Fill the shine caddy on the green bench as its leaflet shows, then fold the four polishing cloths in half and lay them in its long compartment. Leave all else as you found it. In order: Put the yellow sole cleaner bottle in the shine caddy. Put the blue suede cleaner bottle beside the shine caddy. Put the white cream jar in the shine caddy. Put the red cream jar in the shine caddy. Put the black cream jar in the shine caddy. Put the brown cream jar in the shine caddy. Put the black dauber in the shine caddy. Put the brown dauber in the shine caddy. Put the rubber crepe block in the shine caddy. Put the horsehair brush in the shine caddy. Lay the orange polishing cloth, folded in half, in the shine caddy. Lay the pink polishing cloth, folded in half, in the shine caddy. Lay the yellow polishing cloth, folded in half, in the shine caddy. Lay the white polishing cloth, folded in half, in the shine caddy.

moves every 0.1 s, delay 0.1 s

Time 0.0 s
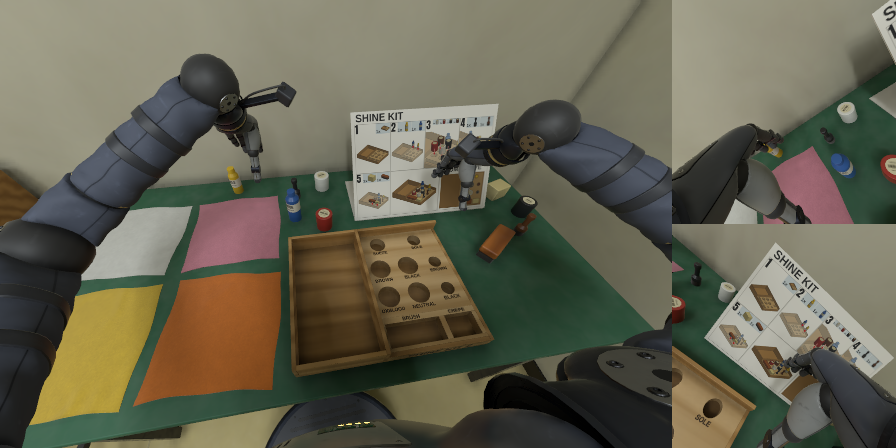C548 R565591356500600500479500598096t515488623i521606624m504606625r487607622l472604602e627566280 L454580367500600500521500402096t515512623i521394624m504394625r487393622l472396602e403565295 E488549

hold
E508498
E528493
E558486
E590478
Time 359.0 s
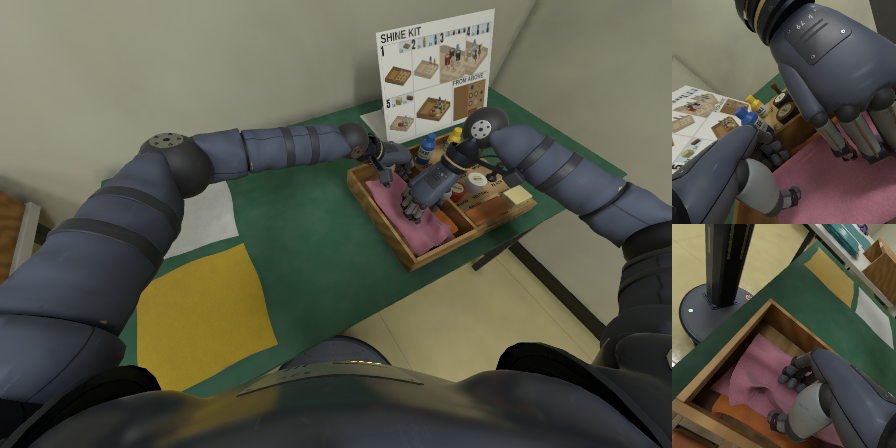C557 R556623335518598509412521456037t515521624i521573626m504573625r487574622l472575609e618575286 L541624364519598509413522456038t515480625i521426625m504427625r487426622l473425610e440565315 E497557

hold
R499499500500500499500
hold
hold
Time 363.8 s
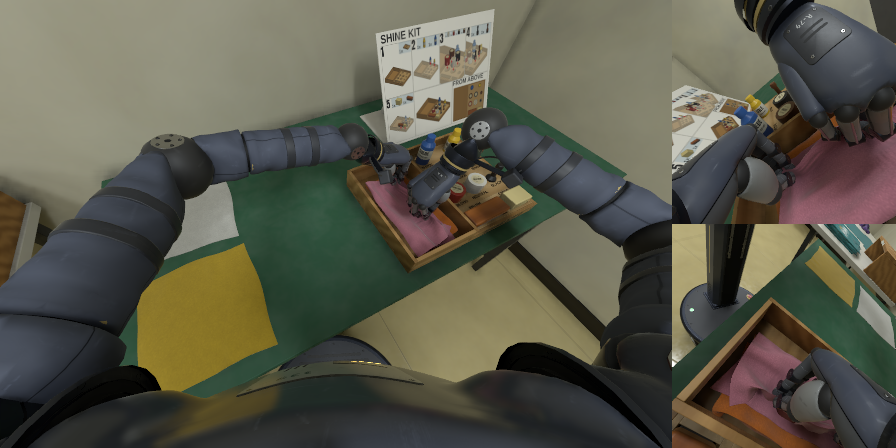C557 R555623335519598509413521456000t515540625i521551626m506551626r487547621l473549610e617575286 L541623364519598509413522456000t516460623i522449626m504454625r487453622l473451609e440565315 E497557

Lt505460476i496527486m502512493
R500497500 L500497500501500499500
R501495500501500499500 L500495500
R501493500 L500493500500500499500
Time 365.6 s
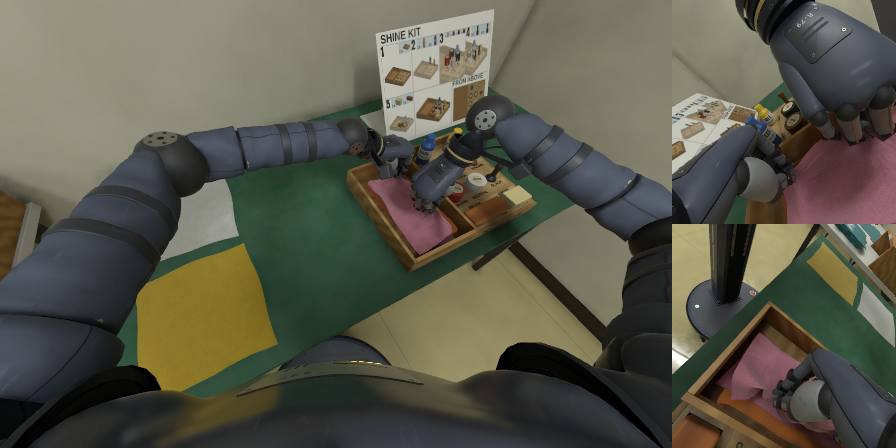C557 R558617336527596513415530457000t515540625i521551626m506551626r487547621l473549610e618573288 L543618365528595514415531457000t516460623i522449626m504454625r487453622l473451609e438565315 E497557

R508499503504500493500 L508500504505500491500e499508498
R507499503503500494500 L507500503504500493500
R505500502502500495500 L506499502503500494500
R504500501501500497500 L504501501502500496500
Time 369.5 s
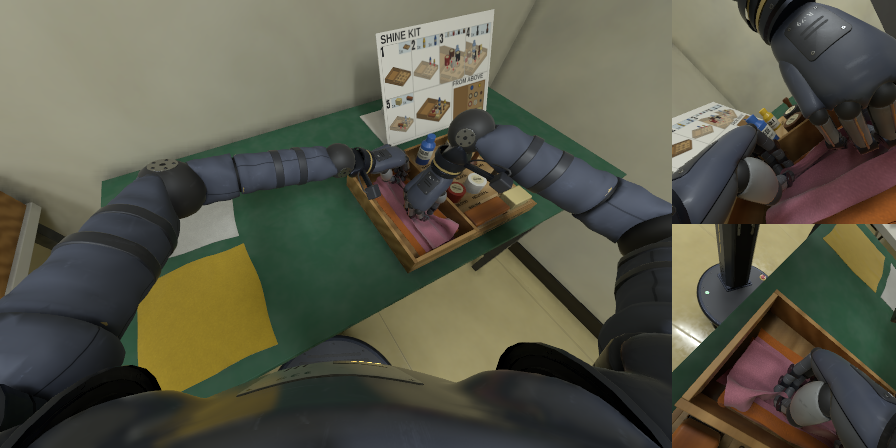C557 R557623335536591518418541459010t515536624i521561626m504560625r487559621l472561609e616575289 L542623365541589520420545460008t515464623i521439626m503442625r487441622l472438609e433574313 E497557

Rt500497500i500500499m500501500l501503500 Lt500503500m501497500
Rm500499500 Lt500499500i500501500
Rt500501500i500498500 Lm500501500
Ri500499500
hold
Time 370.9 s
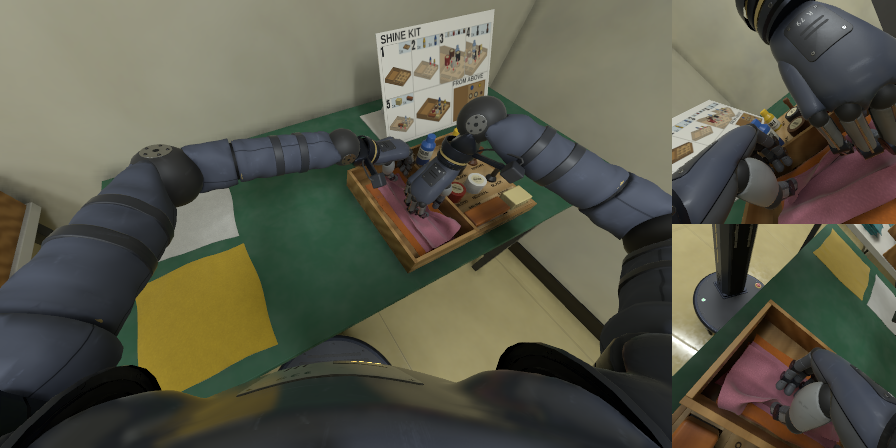C557 R556616334529595514415532458016t515531624i521562625m504563625r487562622l473565609e617573288 L542617364532594516416535458016t515469625i521437625m504438625r487437622l472435609e435566315 E497557

R500489492496500509500 L497489498495500510500e507478504
R500489490495500512500 L496489497494500512500e510476504
R501489487493500514500 L495488496494500513500
R501490486492500514500 L494489496493500514500
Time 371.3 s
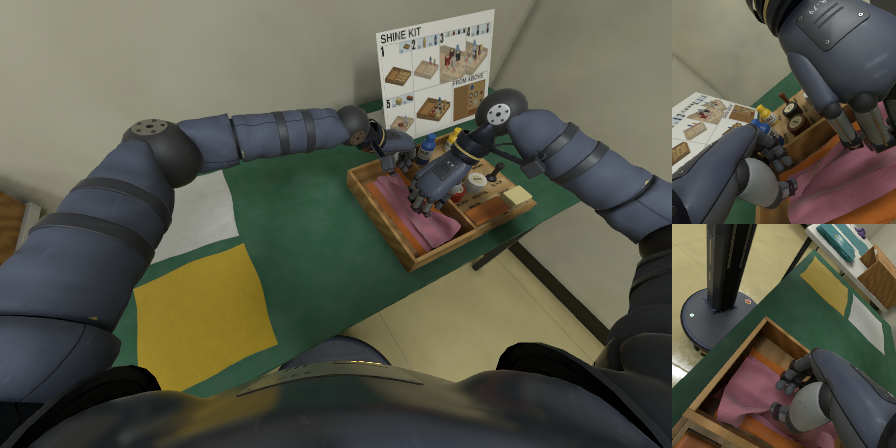C557 R555612331515598508412517456016t515531624i521562625m504563625r487562622l473565609e619572285 L540613363518598509412520456016t515469625i521437625m504438625r487437622l472435609e437559316 E497557

R500493492495500509500 L496493497495500509500
hold
R499500500 L499500500
hold
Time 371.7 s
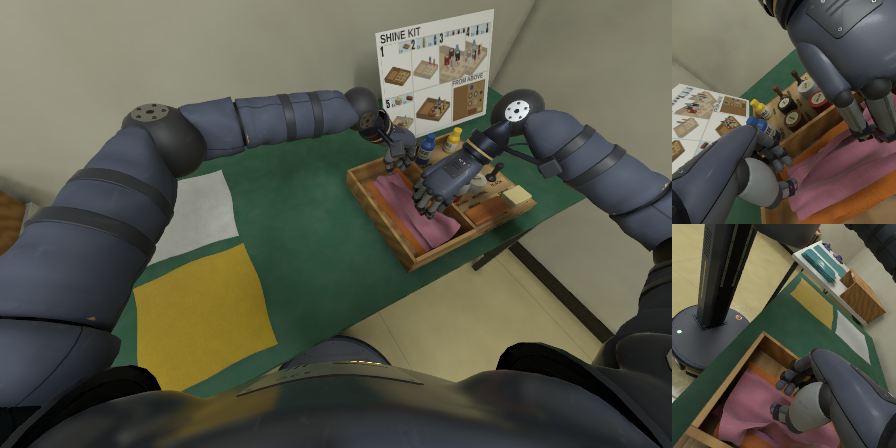C557 R555610328505600502411505455016t515531624i521562625m504563625r487562622l473565609e622572281 L538610362508600503411508455016t515469625i521437625m504438625r487437622l472435609e441554317 E497557

hold
hold
hold
R500500500 L501500500
hold
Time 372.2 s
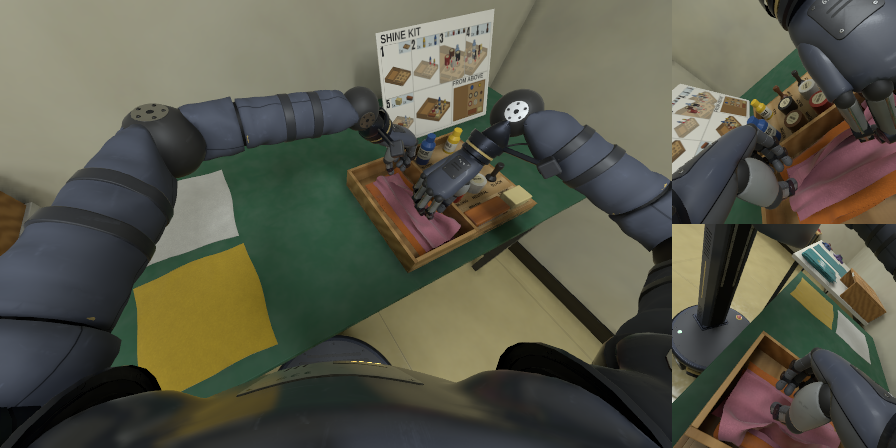C557 R555610328505600502411505455016t515531624i521562625m504563625r487562622l473565609e622572281 L538610362508600504411508455016t515469625i521437625m504438625r487437622l472435609e441554317 E497557

hold
hold
R500508497498500504500t500505500i500496500m500495500r500494500l500494500 L499507497499500501500t500494500i500505500m500505500r500505500l500505500
R500515495496500507500 L499515495499500503500
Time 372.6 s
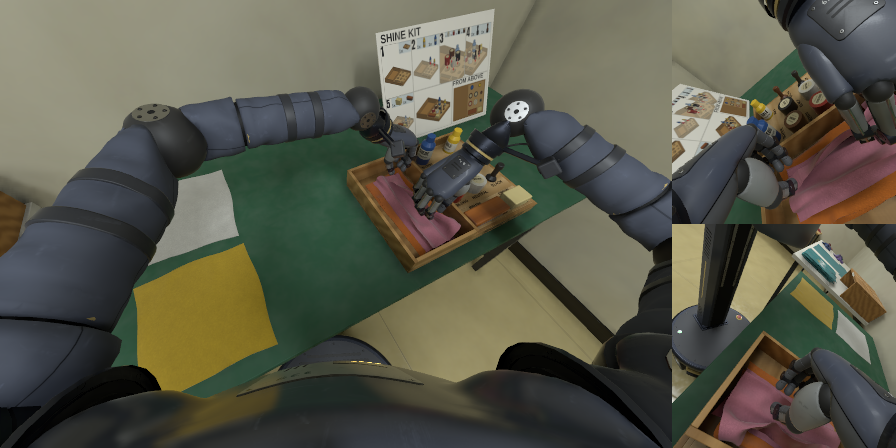C557 R555610328504600502411505455016t515531624i521562625m504563625r487562622l473565610e622573281 L539610362508600503411508455016t515469625i521438625m504438625r487437622l472435609e441555317 E497557

R501517495496500508500t500505500i500495500m500495500r500494500l500494500 L500518495499500503500t500494500i500506500m500505500r500506500l500506500
R501516495497500507500t500505500i500495500m500495500r500494500l500494500 L501516496499500502500t500495500i500506500m500505500r500506500l500506500
R500515496497500505500t500504500i500495500m500495500r500494500l500494500e502502495 L500514497499500502500t500495500i500506500m500505500r500506500l500506500
R499513498498500503500t500504500i500495500m500495500 L500512498t500495500i500506500m500505500r500506500l500505500
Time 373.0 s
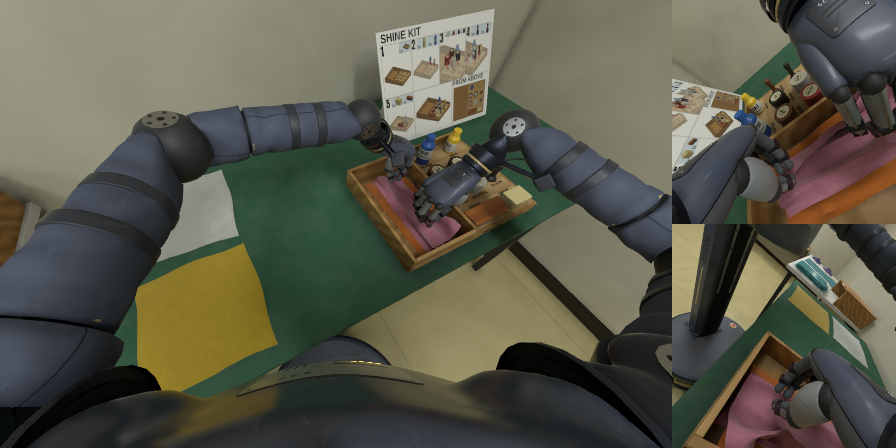C557 R555617325494600497411494455005t515537624i521557625m504557625r487555622l472558610e623575278 L538617360504600502411504455003t515462625i521444626m504444625r487444622l472442609e442557316 E497557

R499510499499500502500t500505500i500495500m500496500 L500511499t500493498i500504499m500502499
R500510499t501511496i500494498m500497499 L500510500t502480491i499511495m500505497
R500509500t503526488i499486494m500493497 L500509500t503475489i499514494m500506497
R500508500t504531484i498482492m501492496 L499508500t502485494i499510496m500504499
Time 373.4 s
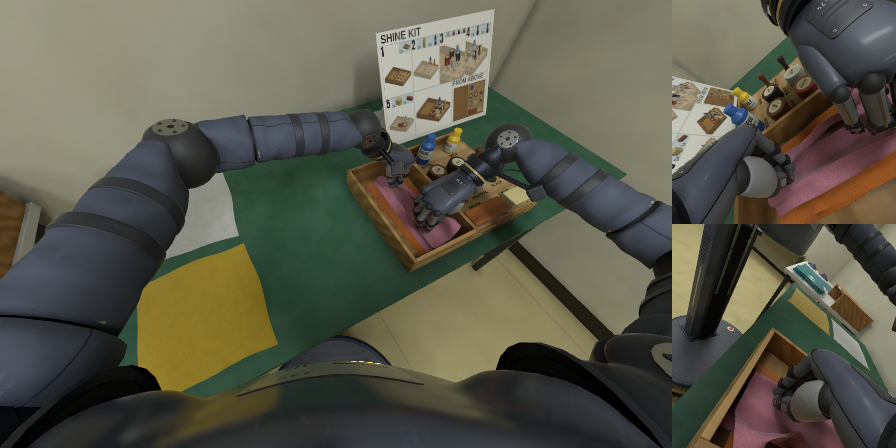C557 R555622325491599495411490456000t515543624i521552626m504551625r487551622l472553610e623576277 L538622360503600501411503455000t514455623i521448626m504449624r487449622l472447609e444560316 E497557

R500507500t503520491i499487495m501495498 L499507500t502485494r500504500l500504500e501500500
R500505500t505530483i497480490m501492496r500496500l500496500 L499505500t505471484i497519491m501508496
Rt506536476i495476487m500489494 Lt507461474i497525486m501511493
R499501499
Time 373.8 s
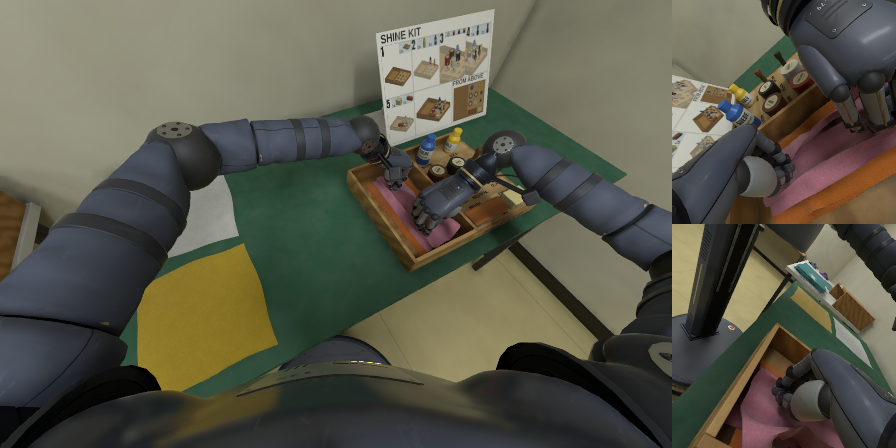C557 R555625325491599495411490455000t515548622i523552626m505550625r487550622l472552610e623577277 L538625360503600501411503455000t514453623i521448626m504449625r487452622l472450610e444560316 E497557

L500500500m502510494
R500500500 Lt508467477i497524487
Lt508469478i497522488
Lm500512494
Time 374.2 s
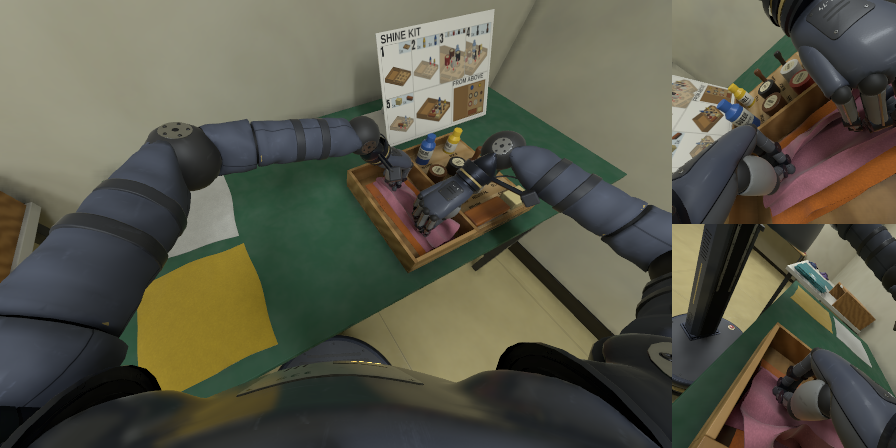C557 R555625325491599495411490455000t516549622i522553626m507550625r487547622l472549610e623577277 L538625360503600501411503455000t514448621i522451625m506448624r487453622l472451609e444560316 E497557

hold
L499500499
R497500499 L497500498
R495500497500500501500 L495500498
R494500496 L494500498
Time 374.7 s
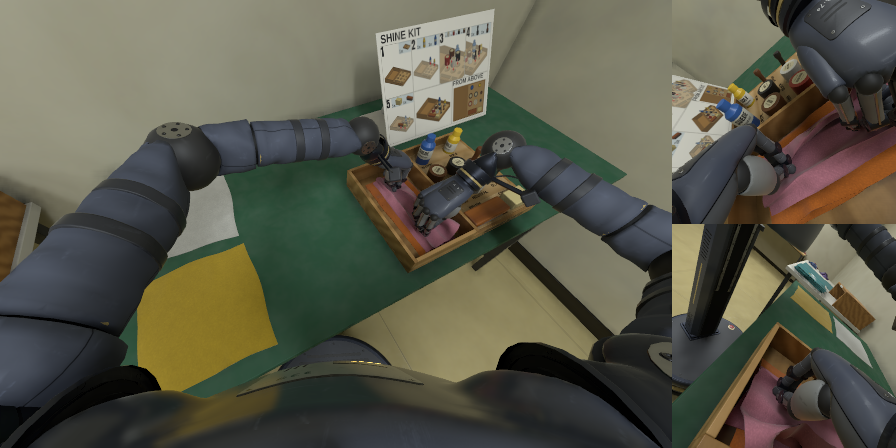C557 R554625325491599495411490455000t516549622i522553626m507550625r487547622l472549610e623577277 L537625359503600501411503455000t515448621i522451625m506448624r487453622l472451609e443560316 E497557

R494499497500500501500 L494500497
R494499497499500501500 L494499497
R494500497499500501500 L494499497
R495500497499500501500 L494500497
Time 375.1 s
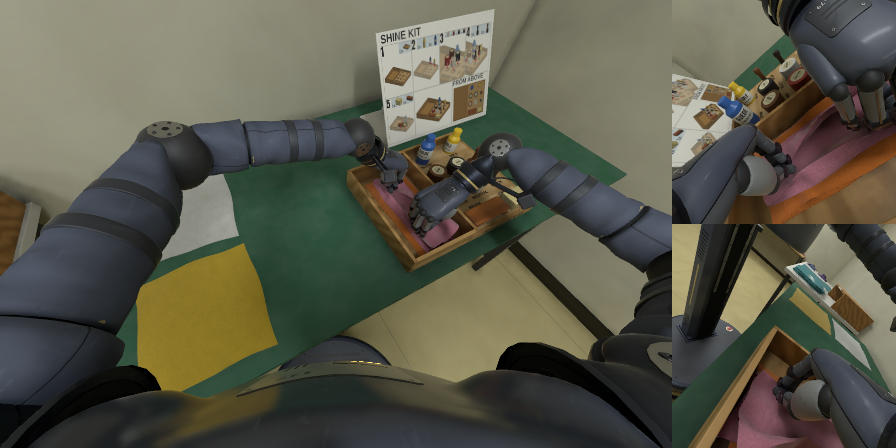C557 R552625323489599495411488456000t516549622i522553626m507550625r487547622l472549610e622578277 L535625358503600501411503455000t515448621i522451625m506448624r487453622l472451609e441560316 E497557

R495500497 L495500497
R497500498500500501500
hold
hold
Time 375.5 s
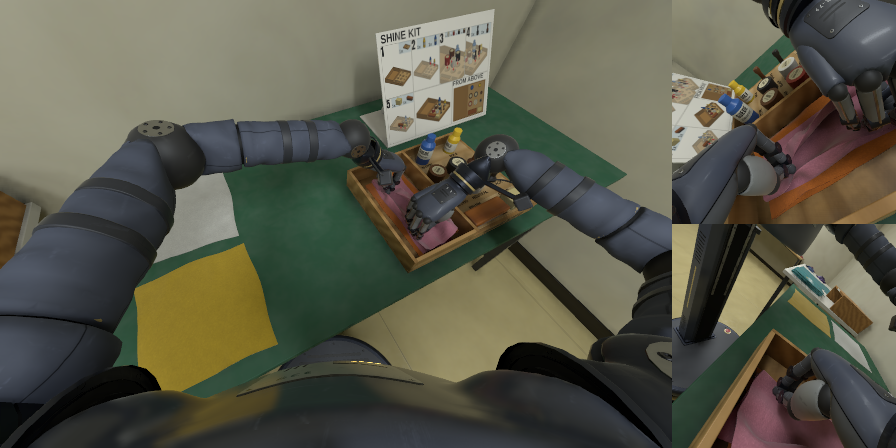C557 R550625322488599494411486456000t516549622i522553626m507550625r487547622l472549610e622578277 L533625357503600501411503455000t515448621i522451625m506448624r487453622l472451609e438560316 E497557

hold
hold
R499500500499500501500 L498500499
R498500499 L497500499500500501500
R497501498499500502500 L497500498
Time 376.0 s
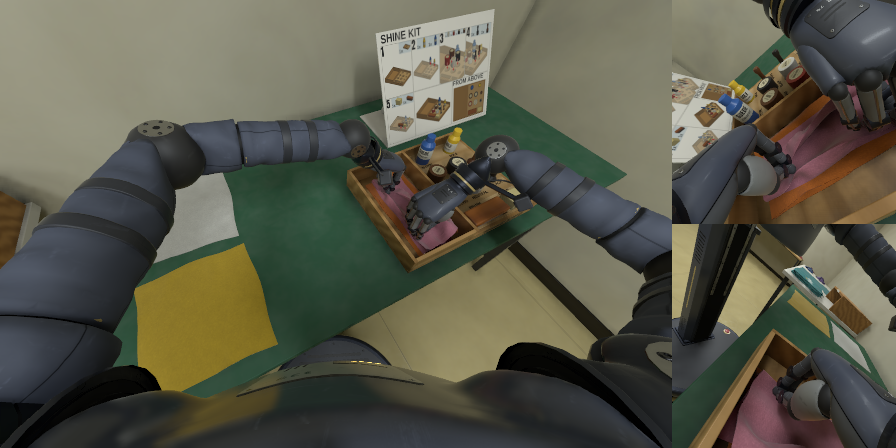C557 R550625322487599493412485456000t516549622i522553626m507550625r487547622l472549610e622579277 L533625357503600501411503455000t515448621i522451625m506448624r487453622l472451609e438559316 E497557

R496501498499500502500 L497500498499500501500
R496500498499500502500 L496500498499500501500
R496500498499500503500 L495500498499500502500
R495500497499500503500 L495500497
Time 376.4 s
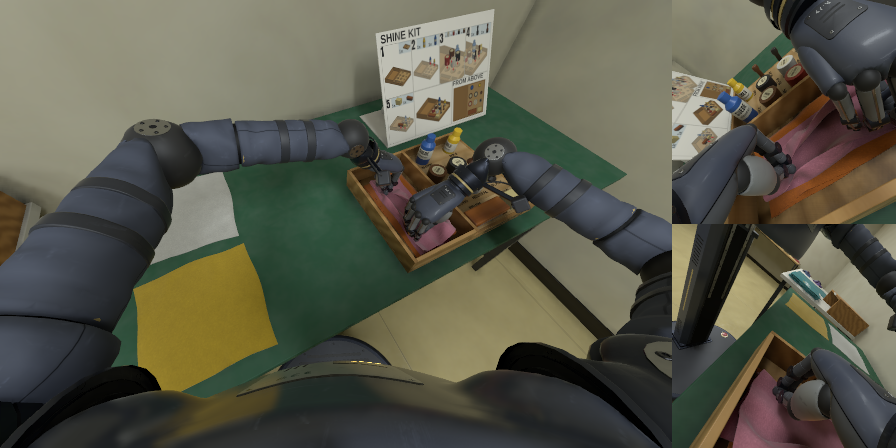C557 R548625321485598492412483456000t516549622i522553626m507550625r487547622l472549610e622579277 L532625356501600500411501455000t515448621i522451625m506448624r487453622l472451609e437559316 E497557

R495500497499500503500 L494500497499500501500
R494500497498500503500 L493501497499500502500
R494500496498500503500 L493500496
R494500496498500503500 L492500496499500502500
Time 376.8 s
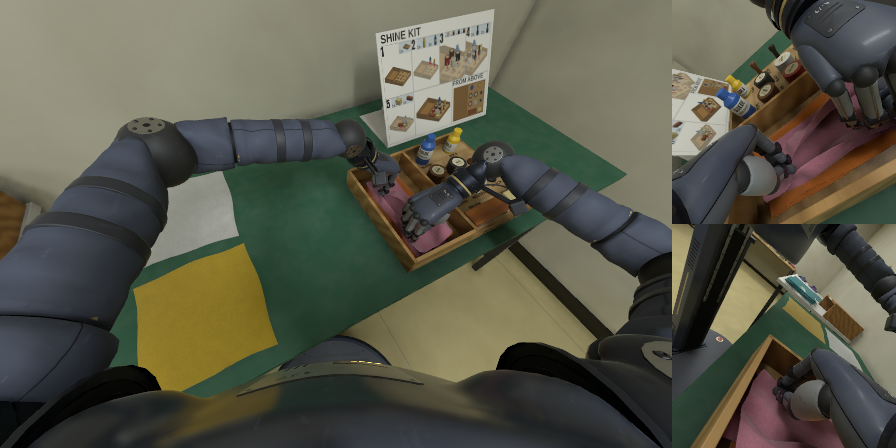C557 R546625320479597489413477456000t516549622i522553626m507550625r487547622l472549610e621581277 L529625355498600499411498455000t515448621i522451625m506448624r487453622l472451609e435558316 E497557

R494500496499500504500 L492500496
R495500497
L498500499
hold
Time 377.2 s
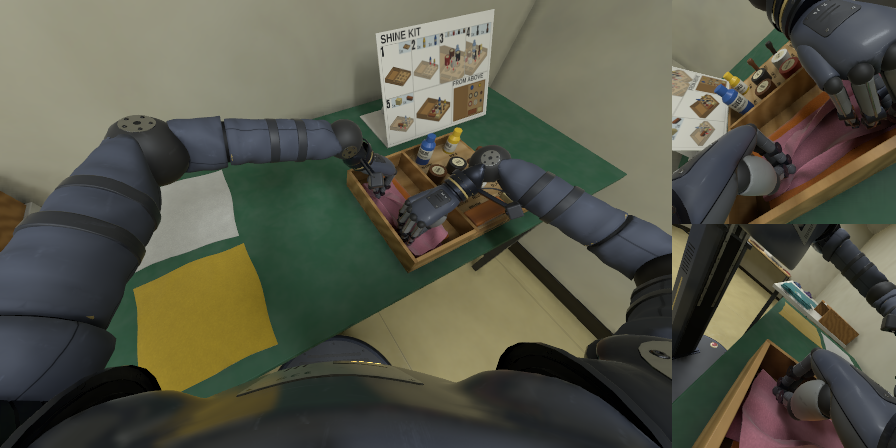C557 R543625319475596488414473457000t516549622i522553626m507550625r487547622l472549610e621581276 L526625354497600498411497455000t515448621i522451625m506448624r487453622l472451609e433558316 E497557

R501500500499500500500
hold
R500500500
hold
